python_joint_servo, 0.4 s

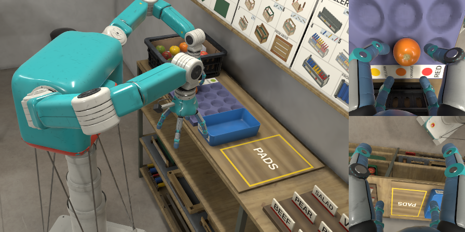R joints 111 57 -84 96 -64 92 151, 449 -178 285, 0 0 -100, 0 100 0, 126, tips 0 -73 123, 72 0 123, 0 72 123, -72 0 123. L joints 56 101 -67 118 -84 72 -67, 350 466 89, 0 0 -100, -14 -99 0, 71, tips 0 43 123, 43 0 123, 0 -41 123, -41 0 123. Torso joints 456. Base. Camera 640 -1132 1011, -18 80 -57, 97 25 4
right.servo_j([1.934, 0.997, -1.464, 1.671, -1.113, 1.602, 2.636])
right.gripper.move(0.126)
right.move_thumb(0.000, -0.073, 0.123)
right.move_index(0.072, 0.000, 0.123)
right.move_middle(0.000, 0.072, 0.123)
right.move_ring(-0.072, 0.000, 0.123)
left.servo_j([0.981, 1.769, -1.171, 2.057, -1.461, 1.252, -1.174])
left.gripper.move(0.071)
left.move_thumb(0.000, 0.043, 0.123)
left.move_index(0.043, 0.000, 0.123)
left.move_middle(0.000, -0.041, 0.123)
left.move_ring(-0.041, 0.000, 0.123)
torso.move(0.456)
base.move(0.000, 0.000, 0.000)

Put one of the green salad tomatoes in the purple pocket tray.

left.servo_j([1.037, 1.963, -1.090, 2.037, -1.224, 1.358, -1.366])
left.gripper.move(0.080)
left.move_thumb(0.000, 0.046, 0.123)
left.move_index(0.047, 0.000, 0.123)
left.move_middle(0.000, -0.047, 0.123)
left.move_ring(-0.046, 0.000, 0.123)
